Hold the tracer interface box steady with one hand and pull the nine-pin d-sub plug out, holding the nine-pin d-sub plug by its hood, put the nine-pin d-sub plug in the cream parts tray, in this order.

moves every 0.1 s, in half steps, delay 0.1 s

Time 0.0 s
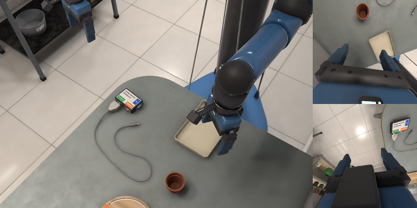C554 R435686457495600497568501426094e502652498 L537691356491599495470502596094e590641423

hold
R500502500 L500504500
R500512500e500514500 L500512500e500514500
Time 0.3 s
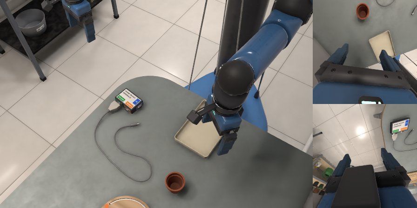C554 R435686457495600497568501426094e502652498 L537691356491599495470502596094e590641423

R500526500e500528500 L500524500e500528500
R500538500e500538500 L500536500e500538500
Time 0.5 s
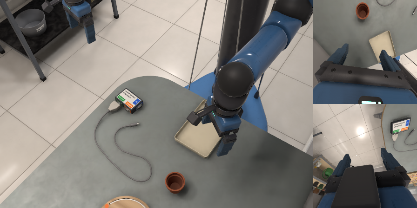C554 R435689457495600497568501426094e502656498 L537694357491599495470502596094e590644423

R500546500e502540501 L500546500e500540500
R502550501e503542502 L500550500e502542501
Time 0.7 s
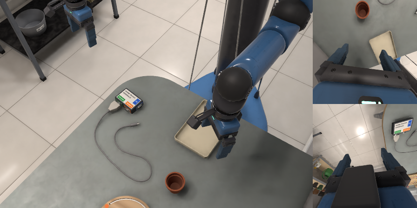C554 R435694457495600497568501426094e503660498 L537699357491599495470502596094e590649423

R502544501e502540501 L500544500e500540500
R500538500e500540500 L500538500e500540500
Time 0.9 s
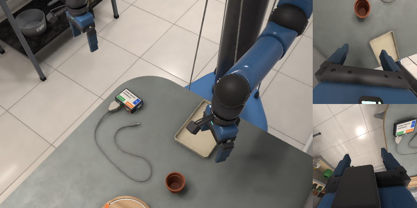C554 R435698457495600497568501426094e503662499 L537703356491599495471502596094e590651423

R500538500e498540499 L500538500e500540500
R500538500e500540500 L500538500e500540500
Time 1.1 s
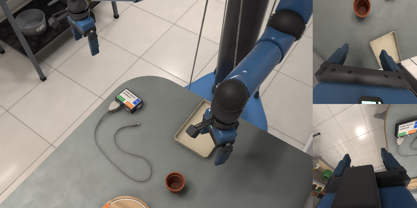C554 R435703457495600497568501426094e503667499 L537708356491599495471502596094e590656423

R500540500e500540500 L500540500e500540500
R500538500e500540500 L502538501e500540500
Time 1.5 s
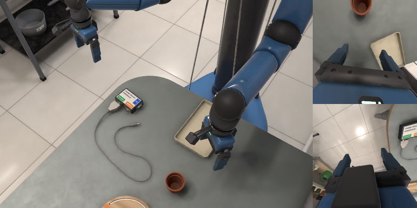C554 R435711457495600497568501426094e503676499 L537716356491599495471502596094e590665423

R502538501e500540500 L500538500e500540500
R500536500e500540500 L500536500e500540500
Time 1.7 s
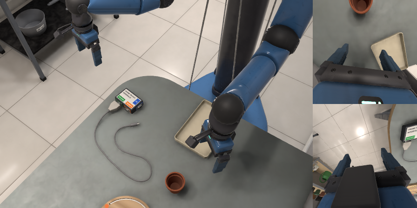C554 R435716457495600497568501426094e503680499 L537721356491599495471502596094e590669423

R500534500e498540499 L500534500e500540500
R500526500e497540498 L500526500e500540500
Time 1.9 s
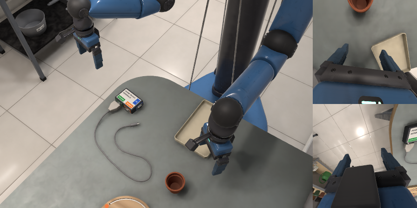C554 R435720457495600497568501426094e503685499 L537725356491599495471502596094e590674423

R500516500e498524499 L500514500e500526500
R500504500
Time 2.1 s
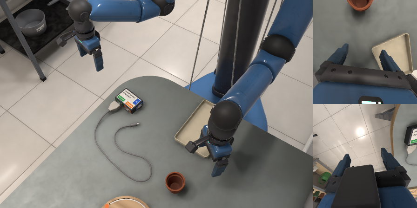C554 R435723457495600497568501426094e502690498 L537728356491599495470502596094e590679423

hold
hold
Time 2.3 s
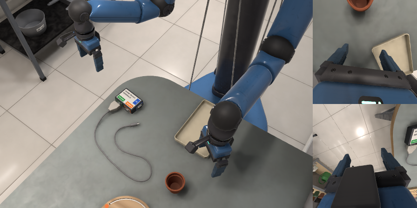C554 R435723457495600497568501426094e502690498 L537728356491599495470502596094e590679423

hold
hold
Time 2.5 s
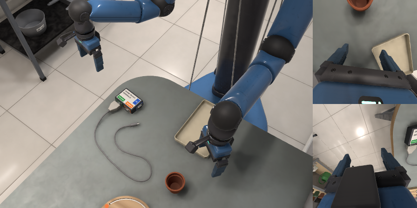C554 R435723457495600497568501426094e502690498 L537728356491599495470502596094e590679423

R502500497499490504460 L496500509498504503492
R507496490499476509460 L489496519497510508500
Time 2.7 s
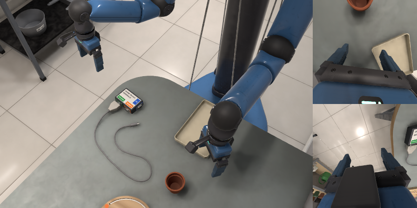C554 R435723457494600496568501427094e502690498 L537728357490599495471502596094e590679423

R515492478498448518460 L477490538496520517500
R521488466499422526500 L462486556495530525500
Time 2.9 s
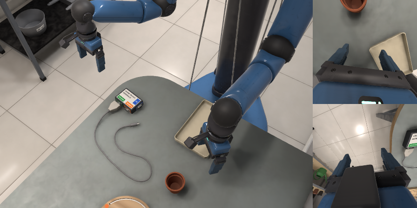C554 R436722455490599495577504436094e504690499 L535727359486599494476503597086e591680425

R526488462501412530500 L455486563494536527500
R527488460505410532463 L451488561498536525500
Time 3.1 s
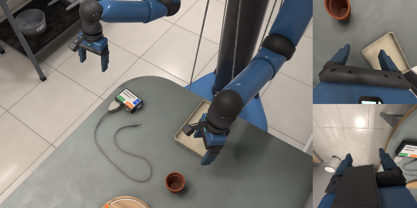C554 R438721451482598490593514465075e508691500 L530726366475597494488503599086e593683430

R525488459508410532500 L445488560499536523500
R525490459511412534500 L444488558500536522500
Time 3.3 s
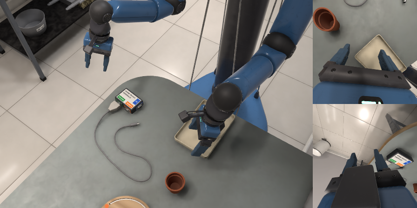C554 R441720447474595485597526498047e513692503 L524724373466594497502504600086e595685434

R525490459513412535500 L442490557501536520500
R525490459515414535500 L443492556503534521500
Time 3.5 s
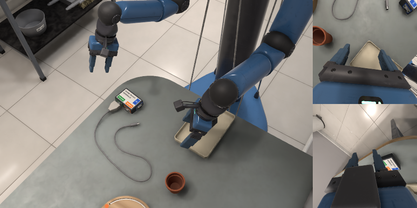C554 R444719442468592479587538531046e517693505 L518723379458591502515505599086e595686436

R526490457519416537500 L441492554503534521500
R526492457520416538500 L441492554504534519500
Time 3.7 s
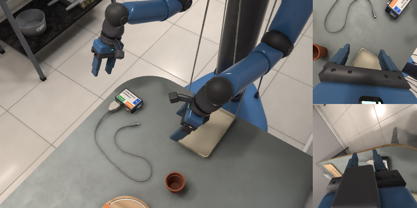C554 R447717437463589473566545560046e519693507 L511722385452587508528506596086e594686437

R528494459522418539500 L441494552505532518500
R526496457521418541500 L441496552507530519500
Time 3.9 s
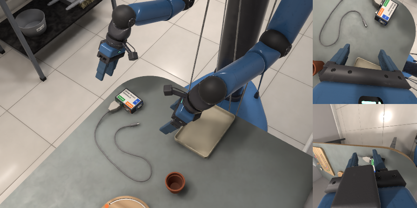C554 R450716433459585468536548580046e521693509 L504721391448584516540507591086e593685437

R526498457522420542500 L439498551508528517500
R526500457526422544500 L439500551509528516500
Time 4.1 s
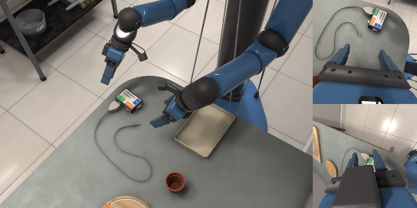C554 R453716428457581461502544590046e523693512 L498721397444579524549508587086e590684436

R526506457529424543500 L442506550513526513500
R521512459529428543500 L443514548515524510500
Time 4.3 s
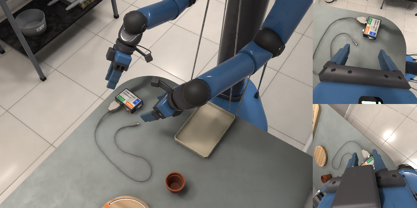C554 R456716423455578457468532589046e524693513 L491721402443575533558508581086e586682435

R512518467526440537500 L454520539517520504500
R506522480523454530500 L468522529516514501500
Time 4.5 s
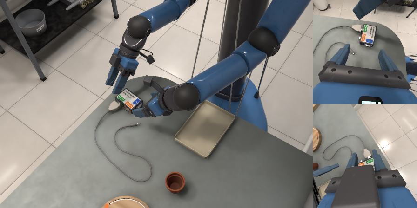C554 R458718419454576453442515580046e524693514 L484723408444571542565506576086e581679433

R502516489514472519500 L483516515510506500500
R499508497506486509500 L496508507506502499500
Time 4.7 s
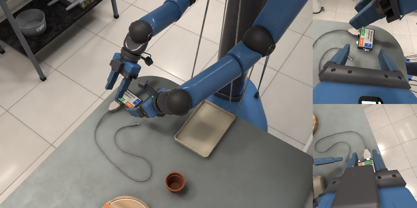C554 R459721417454575452430503571046e524693514 L481726410446569549568501573086e577676430

hold
hold
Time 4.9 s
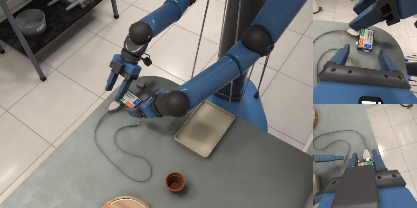C554 R459721417454574451427500568046e524693514 L481726410447568550568500573086e575675429

hold
L500502500
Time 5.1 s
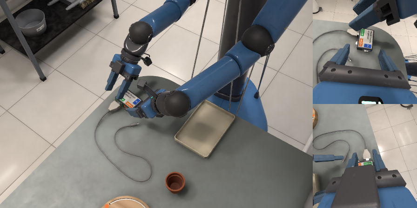C554 R459721417454574451427500568046e524693514 L481726410446568550568500573086e575675429

hold
R500502500 L499504502
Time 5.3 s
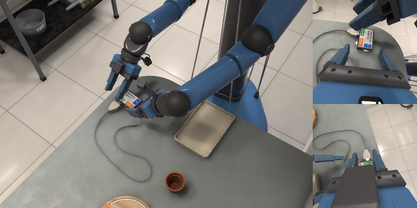C554 R459721417454574451427500568046e524693514 L481727410447568550568500573086e575675429

R496512495 L492518509
R491524492 L483536518
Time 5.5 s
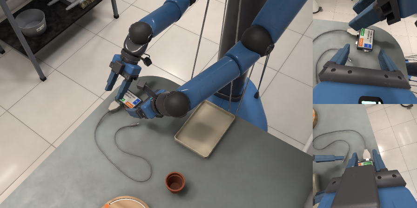C554 R459722417454574451427500568046e524693514 L481728411447568550568500573086e575675429

R487536491 L477546523
R487542491 L474546524
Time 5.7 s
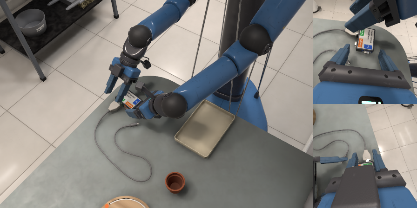C554 R457725416454574451427500569046e524693513 L479732413447568550568500573086e574674429

R494532494 L480532518
R499516497 L489514509
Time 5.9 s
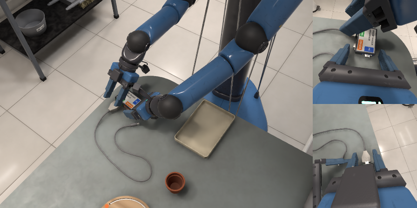C554 R456730415454574451427500569046e523693512 L476737416447568550568500573086e570671429

R502506501 L498504503
hold
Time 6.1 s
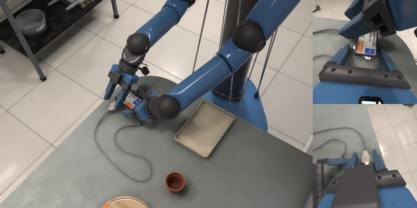C554 R456731414454574451427500569046e523693512 L475738416447568550568500573086e568670429

hold
hold
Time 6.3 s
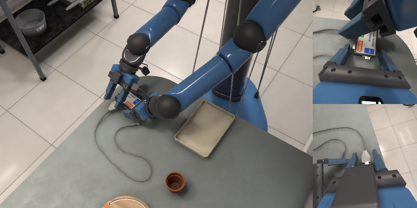C554 R456731415454574451427500569046e523693512 L475738416446568550568500573086e569670429

R497508498 L500500500500502500460
R496518495 L500500500500502500460
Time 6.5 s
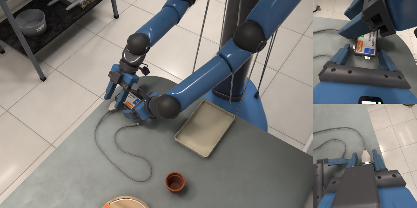C554 R456731414454574451427500569046e523693512 L475738416447568550568500573086e569670429

R498526496 L500498500500500500460
R498528496
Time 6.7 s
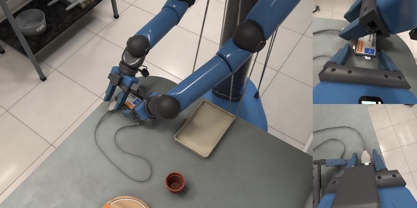C554 R455734414454574451427500569046e523693512 L475738416447568550569500572086e568670428

R498522499
R500510500 L500500500500500500460
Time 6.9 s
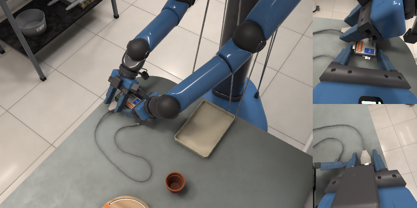C554 R455737413454574451427500568046e523693511 L475738416447568550569500573068e568670429

R500504500 L500500500500500500490
L500500500500500500490
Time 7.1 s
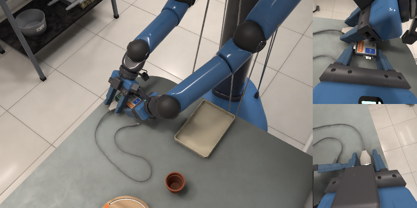C554 R455738414454574451427500569046e523693511 L475738416447568550569500573067e568670428

L500500500500500500490
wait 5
R500500500500500500460
R500500500500500500460
R500500500500500500460
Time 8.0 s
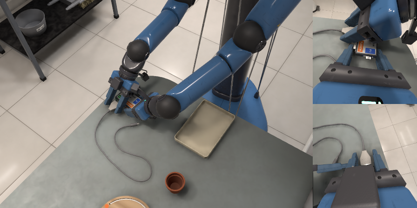C554 R455738413454574451427500569046e523693511 L475738416447568550569500573067e568670428

hold
R500498500500500500464
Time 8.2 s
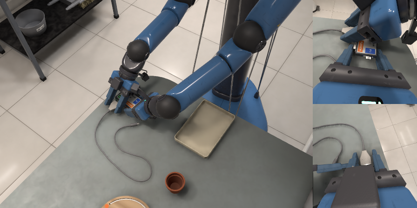C554 R455738413454574451427500569036e523693511 L475738416447568550569500573067e568670428

hold
hold
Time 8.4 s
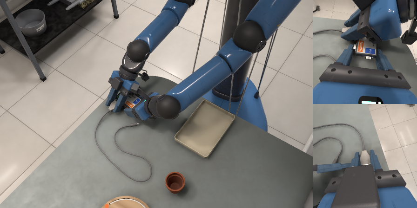C554 R455738413454574451427500569031e523693511 L475738416447568550569500573067e568670428

R498498499 L502500501
R495498497
R493498493 L502500504
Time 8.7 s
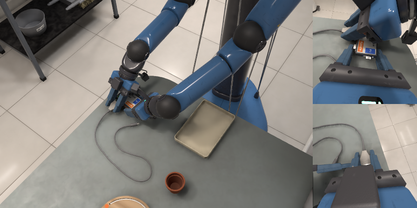C554 R455738413454574451427500568031e523693511 L475738416446568550568500573067e569670429

R491498492 L504500505
R490498490
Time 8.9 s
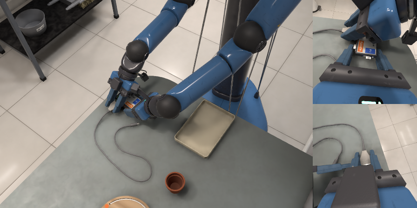C554 R455738413455575452427500568031e522693510 L475738416446568549567501574067e569670429

R488498489 L507500507
R485498487
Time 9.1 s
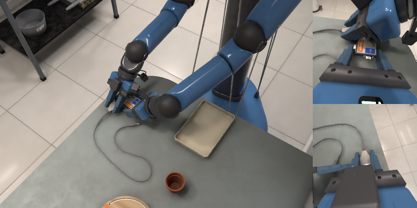C554 R454738412455575452427500569031e522693510 L474738416445568548567501575067e569671429

R481498485
R481498482
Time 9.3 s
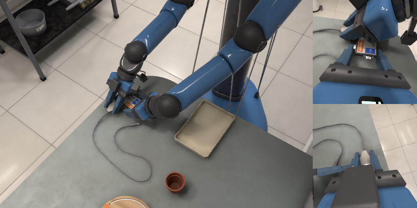C554 R453738411455575452427500569031e521693509 L475738416446568549567501574067e569671429

R486502488 L500500500
R486500488 L497500498
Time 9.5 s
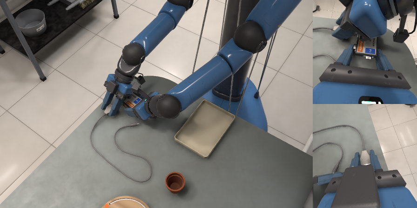C554 R451738409454574451427500569031e520693507 L475738417447568550569500573067e569671429

R489498488
R491498489
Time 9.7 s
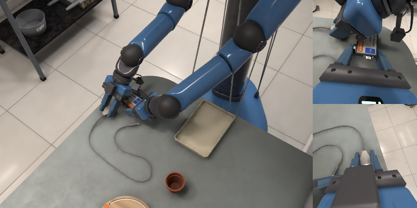C554 R450738408454574451427500569031e519693505 L475738417447568550569500572067e569670429

R493500493
hold
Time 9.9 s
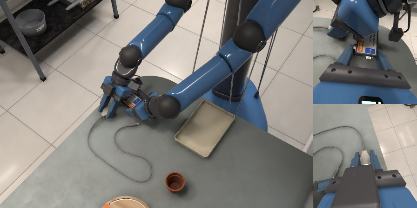C554 R449738407454574451427500569031e518693504 L475738416447568550569500573067e568670429

hold
hold
L500500500500500500519
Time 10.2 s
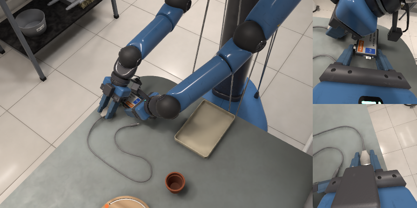C554 R449738407454574451427500569031e518693503 L475738416447568550569500573067e568670429

R500498500
R499492497499500502500
R501484496496498502500
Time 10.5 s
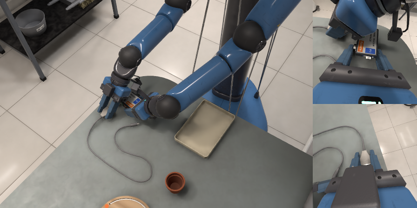C554 R449738407454574451427500569031e518693503 L475738416447568550569500573073e568670429

R507476493495496504500 L501494498499498502500
R518470491495496504500 L506488492496498507500
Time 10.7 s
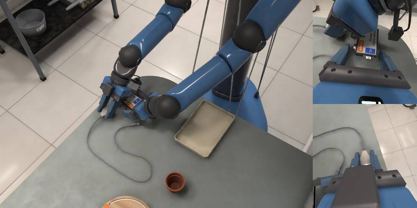C554 R449736406454573450427500568031e518693503 L475738416447568550569500573086e568670429

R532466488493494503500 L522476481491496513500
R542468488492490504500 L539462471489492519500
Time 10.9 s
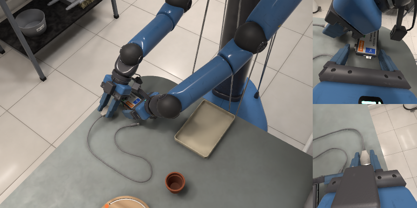C554 R450733405454572448426500567031e519693504 L475737416445568549568503573086e571672430

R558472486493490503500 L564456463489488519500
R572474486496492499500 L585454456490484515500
